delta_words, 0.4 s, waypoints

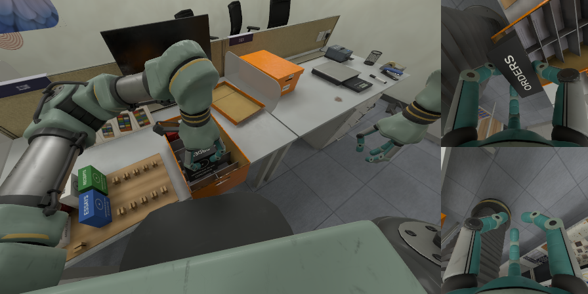R 487 395 281, -1 100 -2, 64 -1 -76, 28, tips 0 -22 147, 19 11 147, -19 11 147. L -50 354 235, 0 100 0, -50 0 87, 46, tips 0 40 147, 24 -14 145, -22 -14 146. Base. Head -10 52. Camera 624, 0 79 61, 100 0 0

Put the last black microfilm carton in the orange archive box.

R right 0t500501500i500500500m500500500 L left 5 down 107 near 1 tipnear 7 ccw 1 tipright 5 close 15t500482496i500510498m503511497
